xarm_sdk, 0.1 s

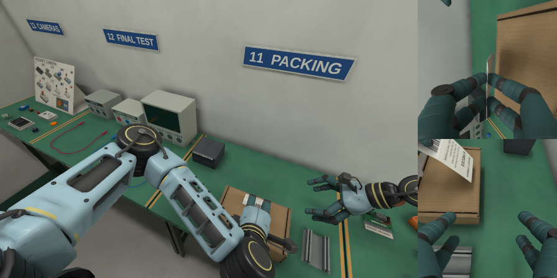R 487 -190 147, 14 66 -74, 99 -10 10, 79, tips 18 -48 131, 19 47 131, -19 48 132, -19 -48 131. L 397 -27 165, 81 -8 -58, -57 6 -82, 0, tips 18 6 130, 19 -7 130, -19 -8 130, -19 5 130. Base. Camera 133 25 635, 70 24 -67, 32 -95 0
right.set_servo_cartesian([487.0, -190.4, 147.5, 172.2, -41.8, 89.7])
right.set_gripper_position(601)
right.move_thumb(18.4, -47.7, 131.1)
right.move_index(18.6, 47.5, 130.9)
right.move_middle(-18.6, 48.4, 131.5)
right.move_ring(-18.6, -47.6, 131.3)
left.set_servo_cartesian([397.5, -27.0, 164.6, -125.2, 0.1, -95.5])
left.set_gripper_position(0)
left.move_thumb(18.1, 5.7, 129.8)
left.move_index(18.6, -7.3, 130.4)
left.move_middle(-18.6, -7.5, 130.2)
left.move_ring(-18.6, 5.4, 129.8)
base.move(0.0, 0.0, 0.0)

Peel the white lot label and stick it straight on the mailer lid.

right.set_servo_cartesian([486.9, -190.3, 147.5, 172.2, -41.8, 89.7])
right.set_gripper_position(603)
right.move_thumb(18.4, -47.7, 131.0)
right.move_index(18.6, 47.8, 130.8)
right.move_middle(-18.6, 49.1, 131.6)
right.move_ring(-18.6, -47.9, 131.3)
left.set_servo_cartesian([395.3, -26.3, 147.0, -125.2, 0.2, -95.5])
left.move_thumb(18.2, 4.1, 129.3)
left.move_index(18.6, -1.5, 127.9)
left.move_middle(-18.6, -0.7, 127.2)
left.move_ring(-18.6, 1.1, 128.2)
base.move(-0.1, 0.0, 0.0)
